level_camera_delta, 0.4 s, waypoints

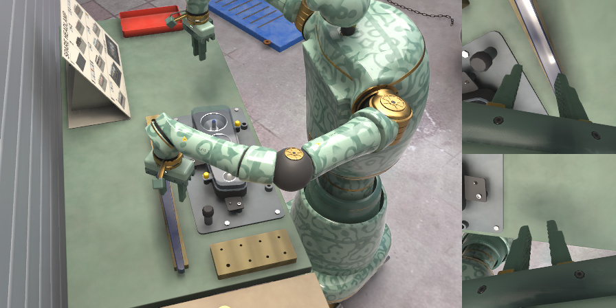R -95 910 1313, 0 100 0, -59 0 81, 22. L -143 977 807, 0 100 0, -92 0 39, 44. Base. Camera 1083, 0 72 69, 100 0 0

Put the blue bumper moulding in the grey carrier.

R500500500 L484522504500429499500 B500500500
